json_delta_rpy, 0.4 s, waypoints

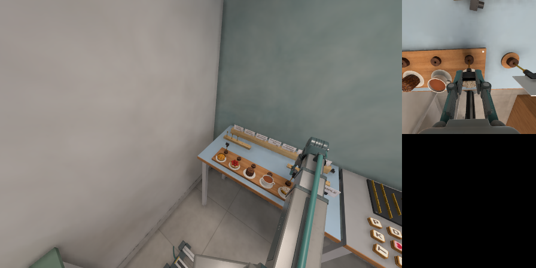R 578 -305 125, 1 0 -100, -51 -86 -1, 25. Base. Camera 40 181 795, 78 10 -62, 13 -99 0

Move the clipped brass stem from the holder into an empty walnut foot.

{"arm": {"position": {"x": 0.0, "y": 0.0, "z": -10.0}, "grip": 0.00}, "base": {"forward": -0.1, "left": -0.1, "turn_left": 0.0}}
